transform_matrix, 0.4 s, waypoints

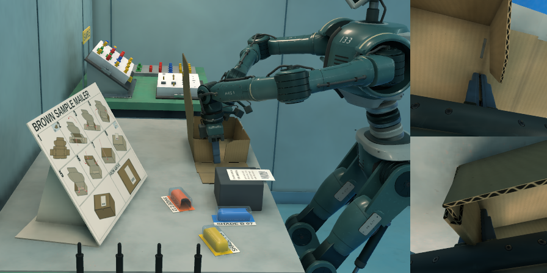R 501 -118 821, 37 2 -93, -4 100 0, 10. L 497 127 816, -14 -1 -99, -5 100 0, 2. Base. Camera 641 1765 1398, -6 -95 -30, -100 5 4
right matrix: -0.928 -0.041 0.370 0.501 -0.036 0.999 0.019 -0.118 -0.370 0.005 -0.929 0.821; gripper: 0.010
left matrix: -0.989 -0.047 -0.139 0.497 -0.046 0.999 -0.011 0.127 0.140 -0.004 -0.990 0.816; gripper: 0.002
base: 0.000 0.000 0.000

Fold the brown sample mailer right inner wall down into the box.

right matrix: -0.928 -0.036 0.371 0.502 -0.033 0.999 0.014 -0.117 -0.371 0.001 -0.929 0.802; gripper: 0.008
left matrix: -0.985 -0.038 -0.166 0.495 -0.037 0.999 -0.010 0.129 0.166 -0.003 -0.986 0.805; gripper: 0.014
